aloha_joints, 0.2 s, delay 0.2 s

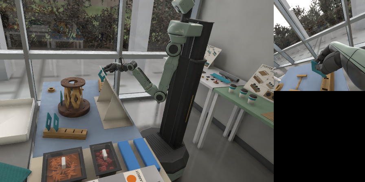R joints 49 -1 134 -12 -67 83, 435 -420 912, 82 -31 -47, -36 -93 -2, 0, tips 19 46 148, 30 64 150, 8 65 149, -13 50 69. Torso joints 493. Base. Camera 1073 968 1486, -53 -73 -44, -83 54 11
[0.854, -0.014, 2.342, -0.217, -1.177, 1.449, 0.00, 0.019, 0.046, 0.148, 0.030, 0.064, 0.150, 0.008, 0.065, 0.149, -0.013, 0.050, 0.069, 0.493, 0.000, 0.000, 0.000]

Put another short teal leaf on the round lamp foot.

[0.928, 0.046, 2.279, 0.232, -1.141, 1.051, 0.00, 0.022, 0.066, 0.141, 0.028, 0.054, 0.146, 0.007, 0.058, 0.146, -0.013, 0.051, 0.067, 0.493, 0.000, 0.000, 0.000]
